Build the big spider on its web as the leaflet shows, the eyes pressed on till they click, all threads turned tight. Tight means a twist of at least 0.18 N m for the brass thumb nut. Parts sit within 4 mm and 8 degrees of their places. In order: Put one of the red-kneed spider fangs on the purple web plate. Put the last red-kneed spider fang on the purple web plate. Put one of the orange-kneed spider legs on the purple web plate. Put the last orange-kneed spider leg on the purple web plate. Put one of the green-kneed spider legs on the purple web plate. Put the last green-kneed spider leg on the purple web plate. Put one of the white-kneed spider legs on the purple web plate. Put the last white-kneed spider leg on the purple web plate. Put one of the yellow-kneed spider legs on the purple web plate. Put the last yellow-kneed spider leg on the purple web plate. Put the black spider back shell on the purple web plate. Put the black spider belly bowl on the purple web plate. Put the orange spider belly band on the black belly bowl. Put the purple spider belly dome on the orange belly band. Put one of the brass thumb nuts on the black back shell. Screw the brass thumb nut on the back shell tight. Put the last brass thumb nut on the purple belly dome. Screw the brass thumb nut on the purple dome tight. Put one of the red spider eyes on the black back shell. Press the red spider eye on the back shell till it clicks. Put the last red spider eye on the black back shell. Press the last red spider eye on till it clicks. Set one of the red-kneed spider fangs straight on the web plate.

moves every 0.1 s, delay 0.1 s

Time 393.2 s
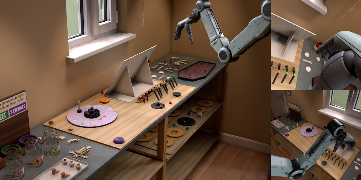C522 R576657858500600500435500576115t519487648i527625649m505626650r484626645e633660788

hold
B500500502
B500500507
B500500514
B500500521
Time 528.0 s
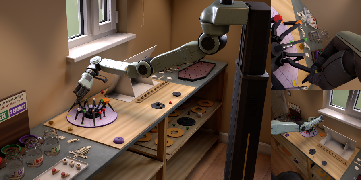C522 R415719754444579476507475403000t520544648i522566650m508555576r487551567e513669753

R502501501
R502501500
R502501499501500499500
R499503495506500495500
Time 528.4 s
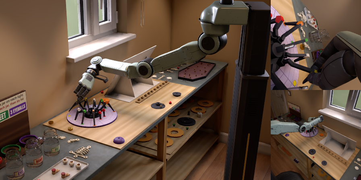C522 R416719754444580476507476403000t520544648i522566650m508555576r487551567e514671753

R494505491511499492500
R492507489512499490500
R492508490512499490500
R496507494
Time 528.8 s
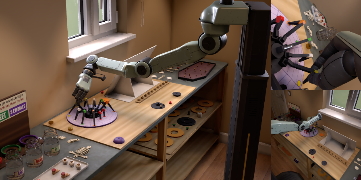C522 R414723751455589488506489401000t520544648i522566650m508555576r487551567e508666748

R499504498502500498500
hold
hold
hold
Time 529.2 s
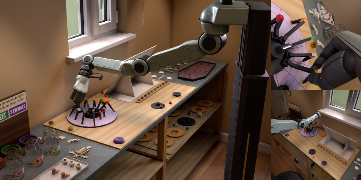C522 R413724750458591491506493400000t520544648i522566650m508555576r487551567e507664747

R500501500t503507498i501492497
R500502500t501502499i500497499
R500501500t500499500i500501500
hold
R499500500t500499500i500501500
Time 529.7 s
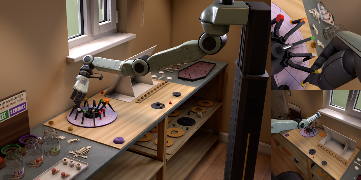C522 R413724750458591491506493400000t519543648i522567651m508555576r487551567e507665747

R499498500i500501500
R500496500t501497500i500503500
R501494500t500493500i499508499m500498503r500499503
R500489500m500499504r500497507
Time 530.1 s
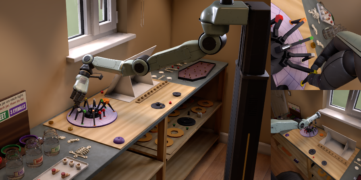C522 R413723750458591491506493400004t520539648i522571650m508554576r487551568e507665747

R501485500t500499500i500502500m500499509r500497508
R508486503501503500500t500499500i499502500m500500505r500499507
R516492505501505499500t500496500i499505500m500497506r500500505
R520495506500506499500t500491500i499509500m500499505r500500504
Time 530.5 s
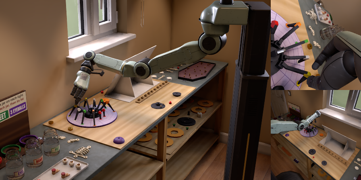C522 R417717751459591494502494400009t519536648i521576650m508552584r487548577e511672746

R522495507499508498500t500489500i499510500
R525497508499511497500t500493500
R527498508500512497500t500497500m499501502
R528498508500513497500
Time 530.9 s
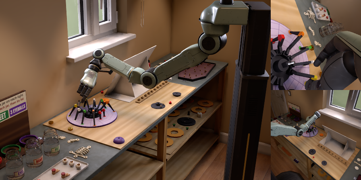C522 R428716755461592500487494401024t519526648i520585650m508552588r487548580e521685745

R530498509500515497500
R535499511499518496500
R540500513499519495500
R545500515498521495500
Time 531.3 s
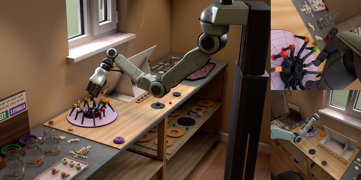C522 R443715760467594509461495408024t519526648i520586650m508552589r487548580e534698742

R550500517498524495500
R554501518497527494500
R556502519497528494500
R557503520496528494500
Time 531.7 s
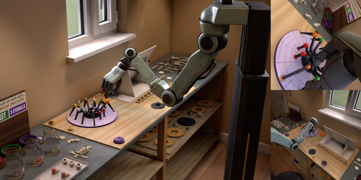C522 R467715767479596515428495431024t519526648i520586650m508552589r487548580e552709738

R557503520496528494500
R557504520495528495500
R556506521495528496500
R556507521495529496500
